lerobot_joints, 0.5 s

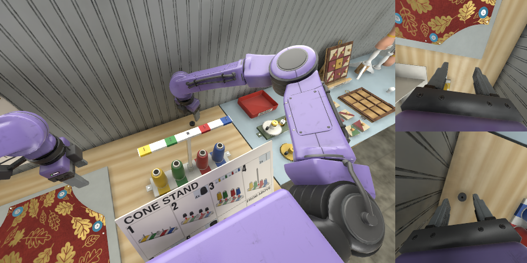R joints 109 30 52 85 -60 -81 -46, 585 -218 76, 12 -21 -97, -87 -50 0, 54. L joints 141 47 39 120 -42 -80 -14, 430 208 171, 0 0 -100, 100 0 0, 59. Torso joints 710. Base. Head -25 54. Camera 117 -31 636, 53 -25 -81, -42 -91 0
{"right_j1.pos": 109.2, "right_j2.pos": 30.0, "right_j3.pos": 51.6, "right_j4.pos": 85.4, "right_j5.pos": -60.3, "right_j6.pos": -81.4, "right_j7.pos": -46.1, "right_grip.pos": 58, "left_j1.pos": 141.1, "left_j2.pos": 46.5, "left_j3.pos": 39.1, "left_j4.pos": 120.4, "left_j5.pos": -41.8, "left_j6.pos": -80.0, "left_j7.pos": -13.9, "left_grip.pos": 63, "t1.pos": 709.7, "forward.pos": 0.0, "left.pos": 0.0, "turn_left.pos": 0.0, "pan.pos": -25.0, "tilt.pos": 53.9}

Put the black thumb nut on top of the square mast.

{"right_j1.pos": 106.5, "right_j2.pos": 29.7, "right_j3.pos": 51.9, "right_j4.pos": 84.5, "right_j5.pos": -62.8, "right_j6.pos": -79.6, "right_j7.pos": -46.0, "right_grip.pos": 58, "left_j1.pos": 141.2, "left_j2.pos": 46.5, "left_j3.pos": 39.1, "left_j4.pos": 120.4, "left_j5.pos": -41.7, "left_j6.pos": -80.0, "left_j7.pos": -14.0, "left_grip.pos": 63, "t1.pos": 709.3, "forward.pos": 0.0, "left.pos": 0.0, "turn_left.pos": 0.0, "pan.pos": -24.9, "tilt.pos": 53.9}
